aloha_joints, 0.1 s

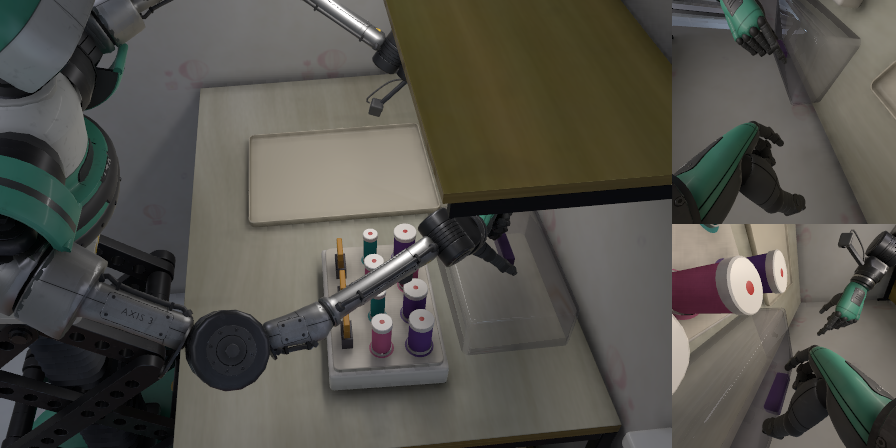R joints 66 18 -51 60 71 -43 -86, 727 -40 107, 71 1 -71, -1 100 0, 53, tips 15 0 124, 15 93 125, 6 44 74, -10 40 66, -22 39 60. L joints 119 29 -146 69 54 3 9, 757 228 154, 72 28 -64, -36 93 0, 53, tips 15 0 124, 15 -93 125, 6 -43 74, -10 -41 66, -21 -39 60. Torso joints 223. Base. Camera 416 -782 946, 4 70 -71, 100 -8 -3
[2.076, 0.509, -2.542, 1.205, 0.947, 0.055, 0.151, 0.56, 0.015, 0.000, 0.124, 0.015, -0.093, 0.125, 0.006, -0.043, 0.074, -0.010, -0.041, 0.066, -0.021, -0.039, 0.060, 1.157, 0.310, -0.890, 1.050, 1.248, -0.758, -1.493, 0.55, 0.015, 0.000, 0.124, 0.015, 0.093, 0.125, 0.006, 0.044, 0.074, -0.010, 0.040, 0.066, -0.022, 0.039, 0.060, 0.223, 0.000, 0.000, 0.000]

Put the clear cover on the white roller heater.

[2.075, 0.509, -2.542, 1.205, 0.947, 0.055, 0.151, 0.55, 0.015, 0.000, 0.124, 0.015, -0.093, 0.125, 0.006, -0.043, 0.074, -0.010, -0.041, 0.065, -0.021, -0.040, 0.060, 1.151, 0.304, -0.889, 1.038, 1.251, -0.749, -1.507, 0.56, 0.015, 0.000, 0.124, 0.015, 0.093, 0.125, 0.006, 0.044, 0.074, -0.010, 0.041, 0.066, -0.021, 0.040, 0.059, 0.223, 0.000, 0.000, 0.000]
